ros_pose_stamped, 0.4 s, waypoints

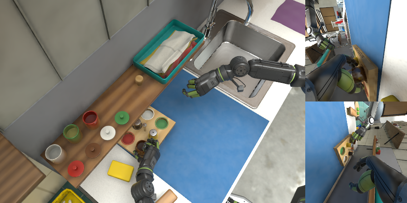R 632 -243 175, 75 3 -66, -4 100 0, 43, tips 15 18 125, 24 75 125, 6 76 125, -10 40 66, -21 39 60. L 649 63 54, 81 -24 -54, 27 96 -3, 61, tips 14 -9 124, 23 -84 126, 6 -85 126, -10 -41 59, -22 -39 53. Base. Camera 427 283 1038, 29 -38 -88, -79 -61 0
right_pose: {position: {x: 0.6324, y: -0.2432, z: 0.1749}, orientation: {x: -0.018, y: 0.911, z: 0.009, w: 0.413}}
right_gripper: {position: 0.0426}
right_thumb: {thumb_x: 0.0150, thumb_y: 0.0179, thumb_z: 0.1248}
right_index: {index_x: 0.0236, index_y: 0.0753, index_z: 0.1254}
right_middle: {middle_x: 0.0062, middle_y: 0.0757, middle_z: 0.1253}
right_ring: {ring_x: -0.0098, ring_y: 0.0405, ring_z: 0.0657}
right_little: {little_x: -0.0211, little_y: 0.0394, little_z: 0.0595}
left_pose: {position: {x: 0.6485, y: 0.0633, z: 0.0538}, orientation: {x: 0.111, y: 0.869, z: -0.079, w: 0.475}}
left_gripper: {position: 0.0609}
left_thumb: {thumb_x: 0.0144, thumb_y: -0.0087, thumb_z: 0.1244}
left_index: {index_x: 0.0234, index_y: -0.0844, index_z: 0.1257}
left_middle: {middle_x: 0.0060, middle_y: -0.0847, middle_z: 0.1255}
left_ring: {ring_x: -0.0099, ring_y: -0.0412, ring_z: 0.0590}
left_little: {little_x: -0.0217, little_y: -0.0393, little_z: 0.0529}
base: {forward: 0.0000, left: 0.0000, turn_left: 0.000}

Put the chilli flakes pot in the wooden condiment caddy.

right_pose: {position: {x: 0.6321, y: -0.2435, z: 0.1752}, orientation: {x: -0.018, y: 0.911, z: 0.009, w: 0.413}}
right_gripper: {position: 0.0428}
right_thumb: {thumb_x: 0.0150, thumb_y: 0.0181, thumb_z: 0.1248}
right_index: {index_x: 0.0237, index_y: 0.0751, index_z: 0.1254}
right_middle: {middle_x: 0.0063, middle_y: 0.0761, middle_z: 0.1254}
right_ring: {ring_x: -0.0098, ring_y: 0.0404, ring_z: 0.0651}
right_little: {little_x: -0.0208, little_y: 0.0394, little_z: 0.0597}
left_pose: {position: {x: 0.6481, y: 0.0643, z: 0.0597}, orientation: {x: 0.111, y: 0.869, z: -0.079, w: 0.476}}
left_gripper: {position: 0.0610}
left_thumb: {thumb_x: 0.0154, thumb_y: -0.0091, thumb_z: 0.1244}
left_index: {index_x: 0.0233, index_y: -0.0852, index_z: 0.1257}
left_middle: {middle_x: 0.0059, middle_y: -0.0855, middle_z: 0.1255}
left_ring: {ring_x: -0.0099, ring_y: -0.0404, ring_z: 0.0654}
left_little: {little_x: -0.0215, little_y: -0.0390, little_z: 0.0573}
base: {forward: 0.0001, left: -0.0002, turn_left: 0.000}
